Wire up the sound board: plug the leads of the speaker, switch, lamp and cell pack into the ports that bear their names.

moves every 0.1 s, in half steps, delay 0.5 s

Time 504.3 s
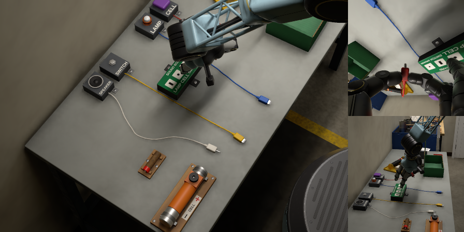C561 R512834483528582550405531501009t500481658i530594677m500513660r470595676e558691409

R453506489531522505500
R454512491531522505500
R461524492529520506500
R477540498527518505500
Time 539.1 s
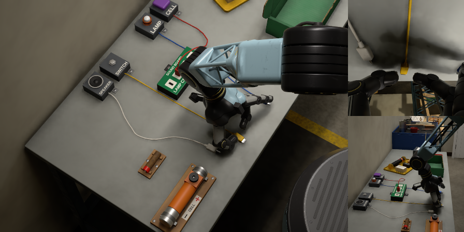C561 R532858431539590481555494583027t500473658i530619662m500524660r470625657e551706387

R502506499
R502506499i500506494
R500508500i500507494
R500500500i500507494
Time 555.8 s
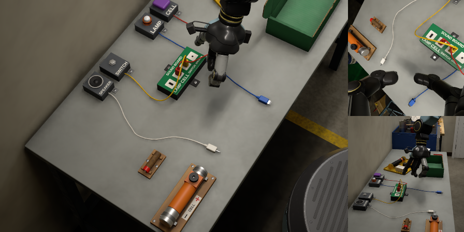C561 R513829458479593471502531595030t500473658i530624657m500526660r470625657e577673426

R497530457502524471500
R497530457502522471500
R497530457504522471500
R496532458504522471500e458554444
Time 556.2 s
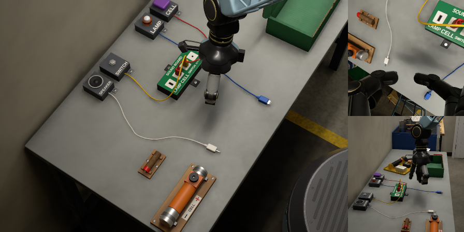C561 R514834448495597475524525594030t500473658i530624657m500526660r470625657e570679413

R496532458502524472500e458558449
R496532458502524471500
R496532460502522472500
R495536461501520475500
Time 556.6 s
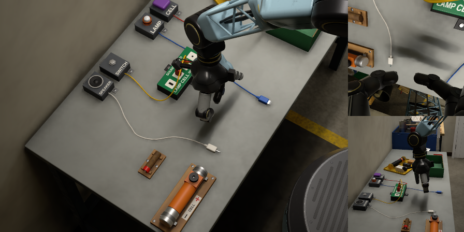C561 R514841439511597477545516588030t500473658i530624657m500526660r470625657e562688401

R496536462501518478500
R495534471499512485500
R496528478
R499516487
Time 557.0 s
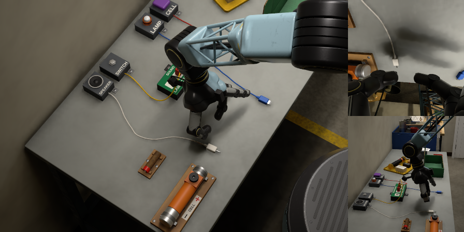C561 R513848430527593476562502579030t500473658i530624657m500526660r470625657e554700391

hold
R500500500500500500500
hold
hold
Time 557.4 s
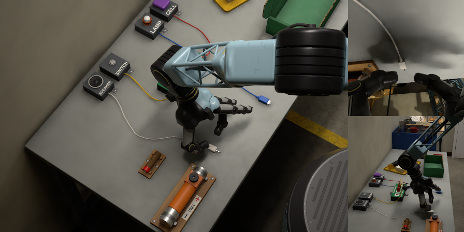C561 R512855423536590473569494573030t500473658i530624657m500526660r470625657e549709388

hold
R500504500
R500510500
R500512500501500502500
R501510502
R503510501
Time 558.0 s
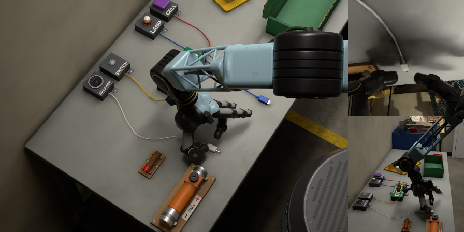C561 R512855423536590473568494573030t500473658i530624657m500526660r470625657e548710388

R502512499
R500512500
R500510500
R501510502
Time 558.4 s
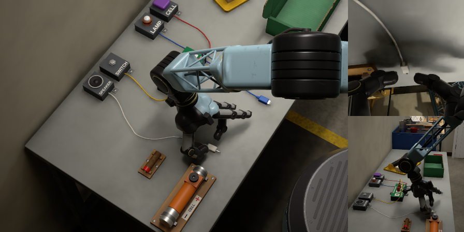C561 R512857422535590474568494573030t500473658i530624657m500526660r470625657e548711388

R500508500
R500508500
R500506500
R500506500
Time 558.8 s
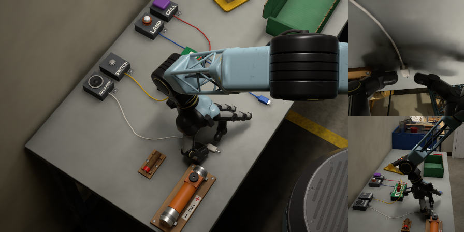C561 R513860422535590474569494573030t500473658i530624657m500526660r470625657e547712388

R500506500
R500508500
R501500502
R501498502
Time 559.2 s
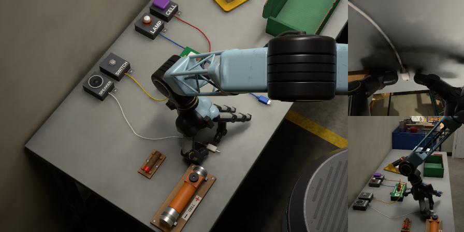C561 R513862423535590474569494573030t500473658i530624657m500526660r470625657e546714388

hold
hold
hold
hold
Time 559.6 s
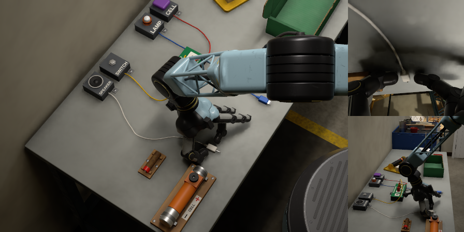C561 R512862422535590474568495573029t500473657i530625657m500526660r470625657e546714388

R500502500t500502500m500497500
R500506500t500504500m500495500
hold
Rm500495500
Rt500502501m500495500
Rt500502501m500495500
Rt500503501m500495500
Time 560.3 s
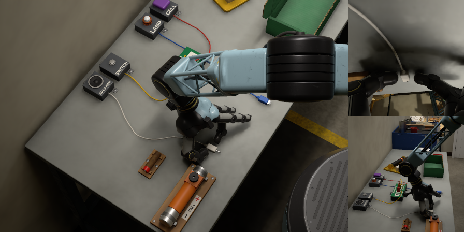C561 R512862422535590474569495573028t500473657i530625657m500524660r470625657e546714388

Rt500503501m500495500
Rt500499501m500499500
Rt500500499i500497503m500497498r500499501
Rt500502498i500493506m500494496r500495504
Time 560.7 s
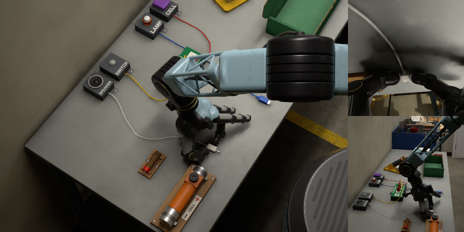C561 R512862422535590474569495573019t500476657i530625656m500519660r470625657e546714388

Rt500503499m500493496r500491508
Ri500493506
Rt500505499i500493506m500493497r500492506
R500500500t500506499i500493506m500491496r500492506
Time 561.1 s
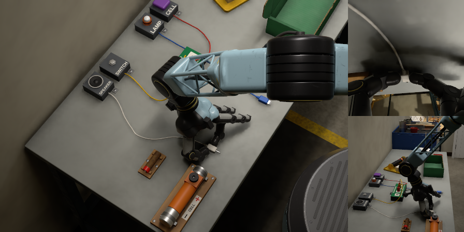C561 R512862422535590474569495573015t500478657i530625656m500516661r470625657e546714388

R496486506t500511496m500483491
R492468511499500503500t500515493i500492506m500476485r500494504
R486448518497494508500i500492506m500476484
R483438521494488511500t500512494i500492506m500479487r500496503
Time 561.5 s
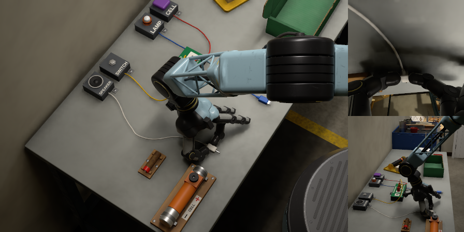C561 R512863423535590474569494573014t500478656i530623658m500515659r470617664e546714388

R482436524491482519500t500509496i500492505m500484491r500494503
R484440523491478524500t500510495i500492505m500481489r500496503e535440528
R485440520490476527500t500512494i500492505m500479487r500499501e538440529
R483440521490474527500t500514493i500492505m500477485r500499501e539442532
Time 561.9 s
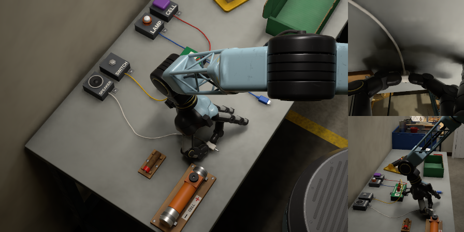C561 R511858424534590474568495573011t500480657i530616664m500514660r470609670e548710389

R484440523490474527500t500515492i500492504m500475483r500503498
R486440522490476525500i500495502
R486440522490476525500i500497501m500474483
R486442527490476527500i500496501
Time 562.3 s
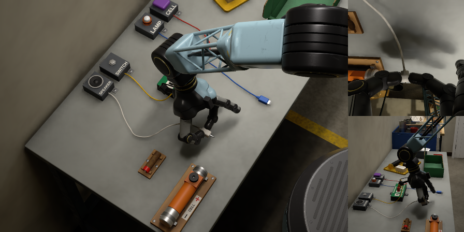C561 R507845429524593473557509582011t500480657i530607670m500514660r470604673e555697396

R488444530490476527500
R487446533490476527500
R487450539489476527500
R490454544489474527500
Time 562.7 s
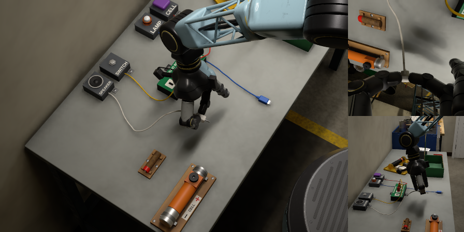C561 R503832433511595469537525589011t500480657i530598675m500514660r470605672e564685404

R493460552490474527500e519484549
R494464554490476527500
R496472557490476525500
R499480563488476526500
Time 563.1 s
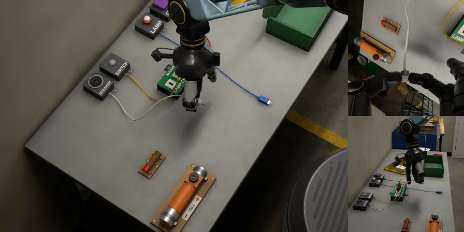C561 R500820440499593464514536592011t500480657i530594676m500514660r470605672e571677415

R499488564489476527500
R501492564489476527500
R501498564490476527500
R500504566490476527500
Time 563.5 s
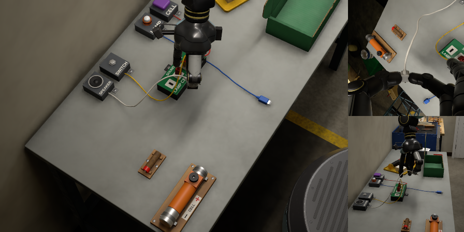C561 R498812450488589456489543590011t500480657i530594676m500514660r470605672e575675427

R502508565489476527500e481534568
R504512565488476526500
R503518563490476527500
R503520563490476527500
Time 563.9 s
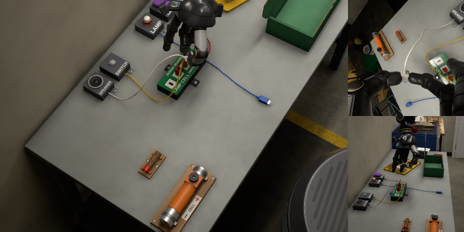C561 R498809464481582446464545582011t500480657i530594676m500514660r470605672e574677441

R504524560489476527500
R502532556489476527500
R504540551490476527500
R504546542490476527500
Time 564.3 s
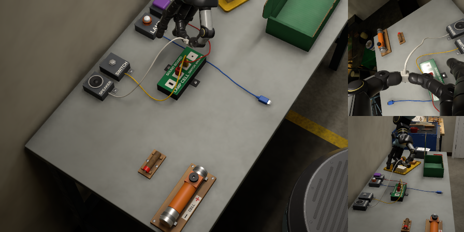C561 R498811477477574436441541569011t500480657i530594676m500514660r470605672e570685456

R507554530490476527500e481572564
R507560519488476526500
R505564506488476526500
R506564504490476527500
